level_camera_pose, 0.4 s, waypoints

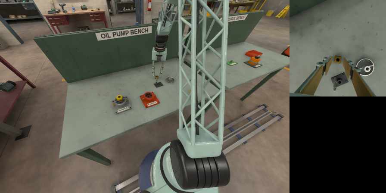R 124 586 810, 0 100 0, 99 0 -14, 51. Base. Camera 636, 0 76 66, 100 0 0
R531646453500600500599500486051 B500500500

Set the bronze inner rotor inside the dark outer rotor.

R531649453500600500599500486051
